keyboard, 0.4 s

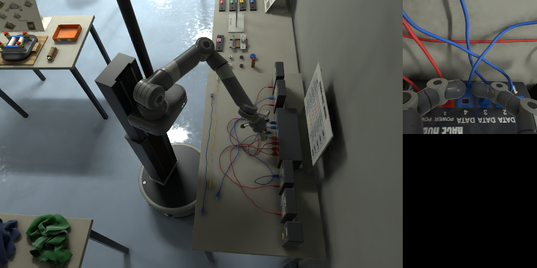R 263 1455 862, 44 90 3, 3 -5 100, 7, tips 0 -18 158, 30 126 156, 0 12 160, -30 126 156. Base. Camera 1507, -7 86 51, 100 8 0

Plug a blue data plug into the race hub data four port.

> d17 s2 x7
